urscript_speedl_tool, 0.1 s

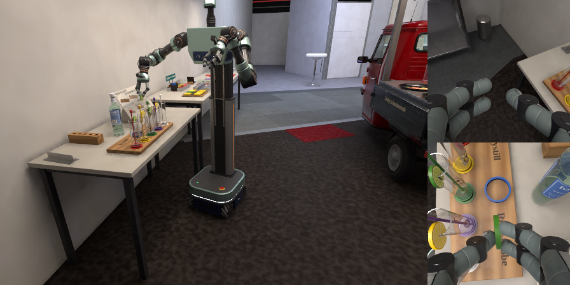R -516 361 1808, -10 91 -41, -97 0 24, 2, tips 0 -10 146, 12 8 147, -12 9 147. L -36 131 1400, -51 64 -58, -75 0 66, 16, tips 0 17 145, 12 -16 147, -12 -16 147. Base. Camera 1430, -1 38 93, 100 2 0

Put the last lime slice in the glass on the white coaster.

speedl(in_tool([0.001, 0.004, 0.002, 0.00, 0.00, 0.00]), a=5) # right
rq_move(255) # right
set_thumb([0.000, 0.000, 0.000]) # right
set_index([0.000, 0.000, 0.000]) # right
set_middle([0.000, 0.000, 0.000]) # right
speedl(in_tool([0.002, -0.001, 0.006, 0.00, 0.00, 0.00]), a=5) # left
rq_move(223) # left
set_thumb([0.000, 0.000, 0.000]) # left
set_index([0.000, 0.000, 0.000]) # left
set_middle([0.000, 0.000, 0.000]) # left
set_base([-0.237, -0.032, 0.00])
